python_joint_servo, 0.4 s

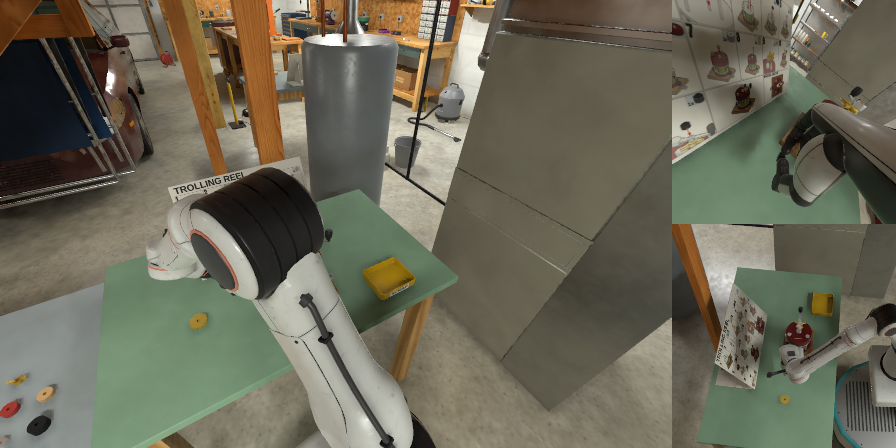R joints -18 23 109 -67 72 108, 602 16 48, 8 -4 -100, 15 -99 5, 1, tips 24 50 155, 26 81 157, 9 63 90, -14 59 80, -31 59 73. Torso joints 444. Base. Camera 12 109 722, 64 -43 -63, -56 -83 0
arm.servo_j([-0.310, 0.399, 1.904, -1.170, 1.261, 1.894])
arm.gripper.move(0.001)
arm.move_thumb(0.024, 0.050, 0.155)
arm.move_index(0.026, 0.081, 0.157)
arm.move_middle(0.009, 0.063, 0.090)
arm.move_ring(-0.014, 0.059, 0.080)
arm.move_little(-0.031, 0.059, 0.073)
torso.move(0.444)
base.move(0.000, 0.000, 0.000)

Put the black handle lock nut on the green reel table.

arm.servo_j([-0.327, 0.660, 1.498, -1.236, 1.660, 1.163])
arm.gripper.move(0.000)
arm.move_thumb(0.025, 0.055, 0.152)
arm.move_index(0.027, 0.075, 0.155)
arm.move_ring(-0.015, 0.061, 0.079)
arm.move_little(-0.030, 0.059, 0.072)
